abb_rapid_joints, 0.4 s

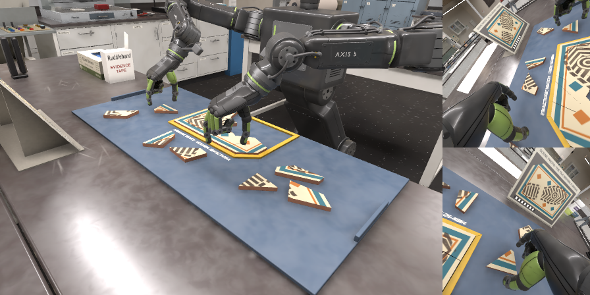R joints 109 43 -113 115 60 -70 87, 508 -168 51, 1 -1 -100, 99 -13 1, 47, tips 15 5 124, 15 89 125, 7 44 74, -10 40 66, -21 39 60. L joints 106 52 -105 92 101 -50 -3, 561 217 86, 1 1 -100, -76 64 0, 42, tips 15 -8 124, 16 -86 126, 6 -43 74, -10 -40 66, -22 -39 60. Torso joints 403. Base. Camera 951 663 399, -56 -66 -49, -77 63 2
T_ROB_R: MoveAbsJ [109.5,43.4,-113.2,115.1,59.8,-69.8,87.2], vmax, fine, tool0;
T_ROB_R: g_MoveTo 46.5;
T_ROB_R: Set_thumb [14.7,4.8,124.2];
T_ROB_R: Set_index [14.6,88.9,125.5];
T_ROB_R: Set_middle [6.6,43.8,73.7];
T_ROB_R: Set_ring [-9.8,40.2,65.8];
T_ROB_R: Set_little [-21.5,39.2,59.9];
T_ROB_L: MoveAbsJ [105.6,52.2,-105.0,91.5,100.6,-50.1,-2.9], vmax, fine, tool0;
T_ROB_L: g_MoveTo 41.8;
T_ROB_L: Set_thumb [14.6,-7.7,124.4];
T_ROB_L: Set_index [15.5,-85.6,125.6];
T_ROB_L: Set_middle [6.0,-43.4,73.8];
T_ROB_L: Set_ring [-9.8,-40.3,65.8];
T_ROB_L: Set_little [-21.6,-38.9,59.9];
Set_torso [403.4];
Set_base [0.0,0.0,0.0];

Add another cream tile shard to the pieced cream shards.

T_ROB_R: MoveAbsJ [106.9,42.7,-113.9,114.9,56.2,-69.2,89.3], vmax, fine, tool0;
T_ROB_R: Set_thumb [14.7,4.9,124.2];
T_ROB_R: Set_index [14.7,89.1,125.5];
T_ROB_R: Set_middle [6.6,43.8,73.8];
T_ROB_R: Set_ring [-9.9,40.2,65.7];
T_ROB_R: Set_little [-21.3,39.2,60.0];
T_ROB_L: g_MoveTo 41.9;
T_ROB_L: Set_thumb [14.6,-7.1,124.4];
T_ROB_L: Set_index [15.5,-85.8,125.6];
T_ROB_L: Set_middle [6.0,-43.7,73.6];
T_ROB_L: Set_ring [-9.8,-40.2,65.3];
T_ROB_L: Set_little [-21.4,-38.9,59.9];
Set_base [0.1,0.0,0.0];
